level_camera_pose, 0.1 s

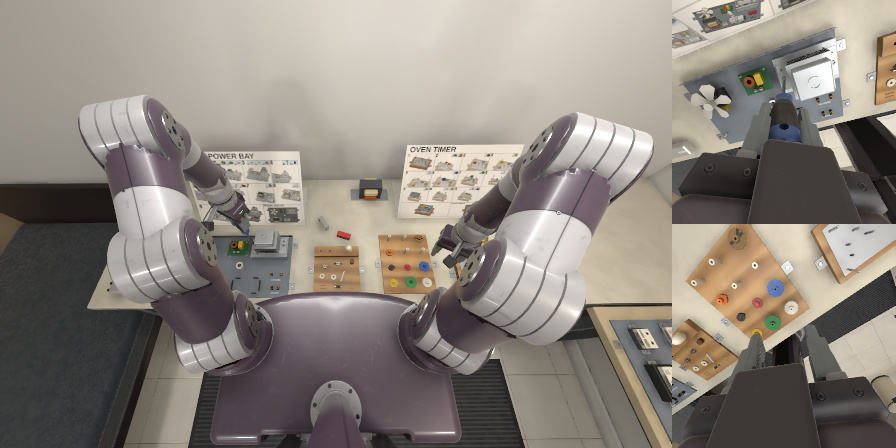R 327 697 279, 0 100 0, 89 0 -46, 52. L -303 690 384, 0 100 -1, 88 0 -48, 33. Base. Camera 906, 0 87 48, 100 0 0
R582674320500600500589500454052 L424672346500600499588500452033 B500500500

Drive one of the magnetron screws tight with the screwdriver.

L424672346500600499600500500000
